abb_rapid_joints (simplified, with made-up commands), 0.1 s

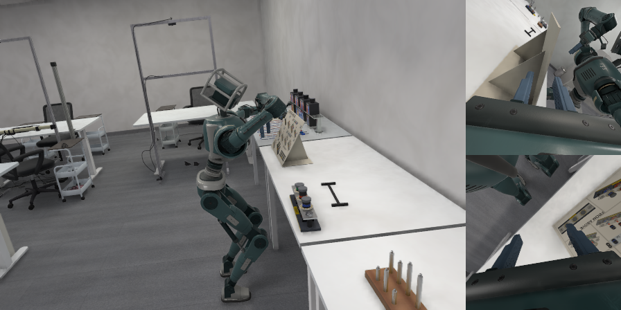R joints 128 23 -87 120 -51 87 -52, 263 -31 217, 1 1 -100, 53 85 1, 80. L joints 92 67 -96 58 -8 105 -65, 457 374 195, -10 -98 -17, -86 0 50, 35. Torso joints 319. Base. Camera 9 -1926 747, 2 95 -32, 99 -6 -11
T_ROB_R: MoveAbsJ [128.0,23.2,-87.4,119.9,-51.5,87.4,-51.5], v10, fine, tool0;
T_ROB_R: g_MoveTo 80.1;
T_ROB_L: MoveAbsJ [92.2,67.5,-96.2,57.9,-8.2,105.0,-65.2], v10, fine, tool0;
T_ROB_L: g_MoveTo 35.0;
Set_torso [318.8];
Set_base [0.0,0.0,0.0];

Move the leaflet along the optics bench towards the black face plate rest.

T_ROB_L: MoveAbsJ [91.4,70.1,-95.4,67.6,-8.5,97.5,-64.1], v400, fine, tool0;
Set_base [0.0,0.1,0.0];
